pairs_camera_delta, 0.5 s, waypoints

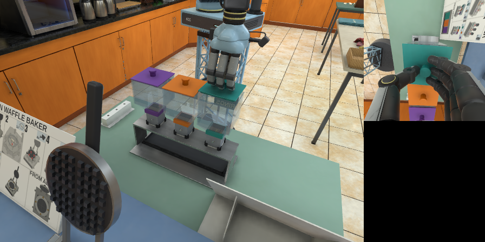R 138 -131 694, -1 79 61, -47 53 -70, 22, tips 0 -22 176, 30 16 177, 0 23 178, -30 16 177. Camera 732, 2 -79 -61

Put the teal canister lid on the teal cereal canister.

position x=+0 y=+5 z=+4 rotation rx=+0.0 ry=-0.1 rz=+0.2 grip=-15 thumb thumb_x=+0 thumb_y=+7 thumb_z=-2 index index_x=+0 index_y=+0 index_z=+0 middle middle_x=+0 middle_y=-11 middle_z=-3 ring ring_x=+0 ring_y=+0 ring_z=+0
